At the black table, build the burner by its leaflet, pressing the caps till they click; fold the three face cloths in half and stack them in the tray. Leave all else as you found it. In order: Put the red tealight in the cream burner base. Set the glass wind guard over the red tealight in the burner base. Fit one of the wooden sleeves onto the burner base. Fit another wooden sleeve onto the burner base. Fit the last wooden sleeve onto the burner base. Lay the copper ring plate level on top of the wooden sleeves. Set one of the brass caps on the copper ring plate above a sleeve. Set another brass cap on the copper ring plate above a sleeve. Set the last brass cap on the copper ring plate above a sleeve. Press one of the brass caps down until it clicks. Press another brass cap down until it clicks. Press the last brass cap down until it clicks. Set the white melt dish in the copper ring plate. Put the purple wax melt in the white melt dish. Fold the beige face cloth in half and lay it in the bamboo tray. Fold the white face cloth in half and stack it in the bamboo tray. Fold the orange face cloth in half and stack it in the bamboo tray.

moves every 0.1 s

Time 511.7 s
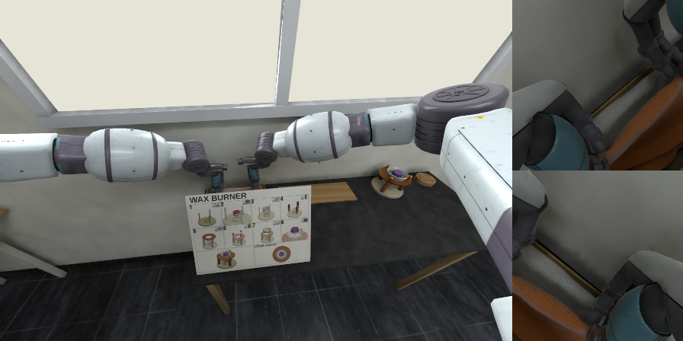C542 R500647386503597474475525593000t522551651i529572654m506569652e602540333 L457648375503597474494474404000t523450652i529429654m506432653e367544302 E495542

hold
L500499499
R499500500499500500500 L501497497499500500500
L501496496
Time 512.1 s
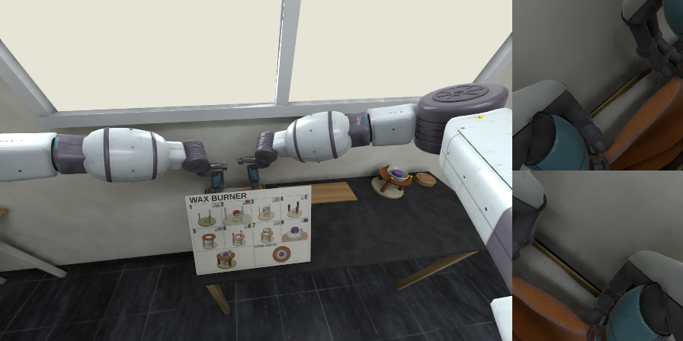C542 R500647386503596474475526593000t522551651i529572654m506569652e602540333 L457647374503596473494474404000t523450652i529429654m506432653e367544302 E495542

R499499500499500500500 L501497495499500500500
R500500500498500500500 L501499495
L501500495498499500500
R499501500 L501501494
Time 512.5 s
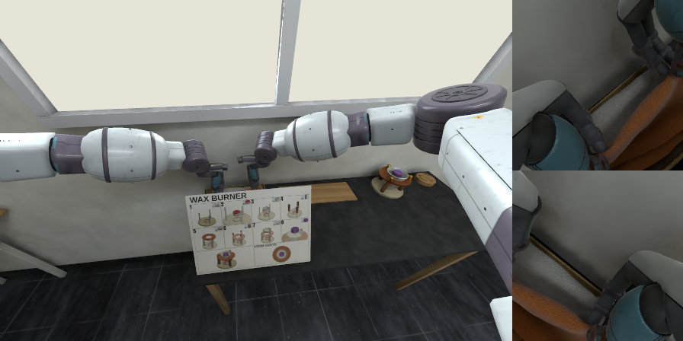C542 R500647386503596472475528593000t522551651i529572654m506569652e602541333 L458647372503596472495472404000t523450652i529429654m506432653e367543301 E495542

R499501500499500500500 L501501494499500500500
L500501495
L500501497
L500502499
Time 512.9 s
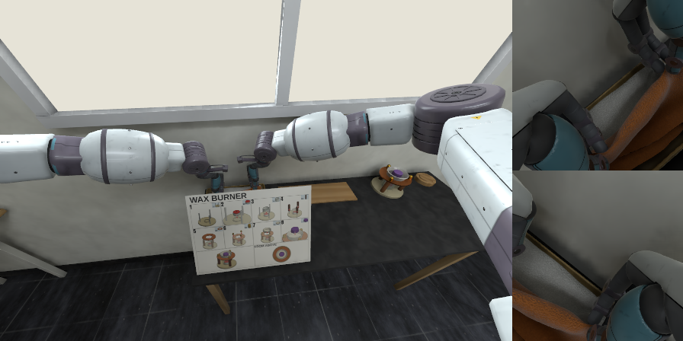C542 R500647386503596471475529593000t522551651i529572654m506569652e602541334 L458647370503596471495471404000t523450652i529429654m506432653e366544301 E495542

R500501500 L501504500
R500502501 L501505500
L500505500
R499501501 L500505500
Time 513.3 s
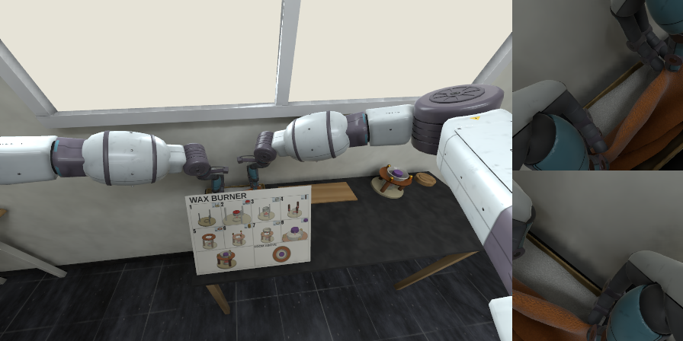C542 R500648386503596471475529593000t522551651i529572654m506569652e601541334 L458649370503596471495471404000t523450652i529429654m506432653e366545301 E495542

R499501501 L500506500
hold
hold
hold
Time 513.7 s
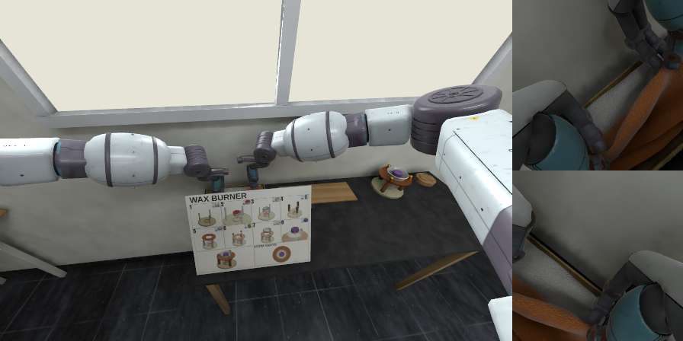C542 R499648386503596471475529593000t522551651i529572654m506569652e601541334 L458650370503596471495471404000t523450652i529429654m506432653e367546301 E495542

hold
R500500500500499499500 L500498499
L500496499499501499500
R500500500 L500494500
L500495500500500500500e500494500
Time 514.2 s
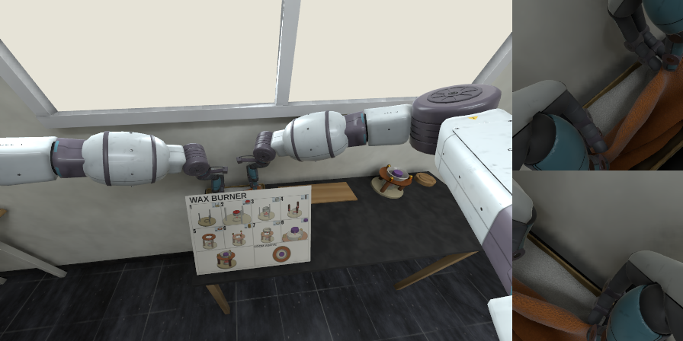C542 R499648386504596471474529592000t522551651i529572654m506569652e601541334 L458649370503595470494471405000t523450652i529429654m506432653e366545301 E495542

L500495499
R500500500 L500494499
L500494500
L500495500
